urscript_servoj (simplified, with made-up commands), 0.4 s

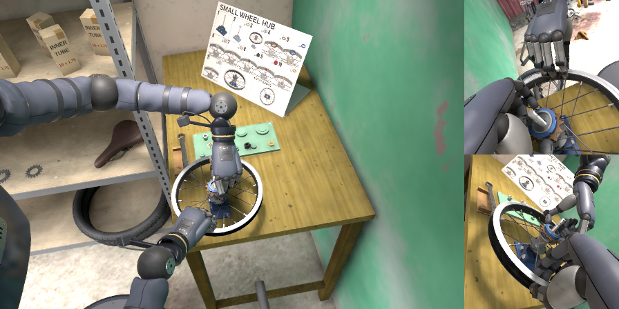R joints 26 12 -69 99 12 -42 20, 409 162 79, 19 29 -94, 51 79 34, 9, tips 15 33 124, 20 57 126, 4 58 125, -12 59 122, -28 54 109. L joints 39 46 -46 77 98 -82 -69, 476 260 97, -22 -4 -97, -6 100 -2, 31, tips 16 -15 107, 16 -78 108, 6 -44 74, -10 -41 66, -22 -40 58. Torso joints 778. Base. Camera 475 -289 897, 6 63 -77, 98 -17 -6
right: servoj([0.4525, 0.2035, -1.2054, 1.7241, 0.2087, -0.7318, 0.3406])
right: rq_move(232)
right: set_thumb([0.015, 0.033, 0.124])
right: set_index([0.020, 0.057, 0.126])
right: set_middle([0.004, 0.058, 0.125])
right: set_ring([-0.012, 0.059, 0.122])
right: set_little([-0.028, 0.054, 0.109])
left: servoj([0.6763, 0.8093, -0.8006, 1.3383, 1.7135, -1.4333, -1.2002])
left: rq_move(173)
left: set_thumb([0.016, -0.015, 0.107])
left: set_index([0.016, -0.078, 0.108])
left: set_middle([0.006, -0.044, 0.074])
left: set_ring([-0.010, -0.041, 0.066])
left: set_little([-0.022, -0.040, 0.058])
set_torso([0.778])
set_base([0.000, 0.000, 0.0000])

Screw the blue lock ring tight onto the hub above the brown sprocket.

right: servoj([0.4543, 0.2050, -1.2053, 1.7214, 0.2131, -0.7285, 0.3396])
right: rq_move(255)
right: set_thumb([0.018, 0.054, 0.116])
right: set_index([0.020, 0.043, 0.121])
right: set_middle([0.004, 0.052, 0.122])
right: set_ring([-0.013, 0.059, 0.122])
left: servoj([0.4194, 1.0091, -0.6962, 1.6841, 1.5302, -0.9116, -0.4637])
left: rq_move(175)
left: set_thumb([0.016, -0.016, 0.107])
left: set_ring([-0.010, -0.040, 0.066])
left: set_little([-0.022, -0.039, 0.059])
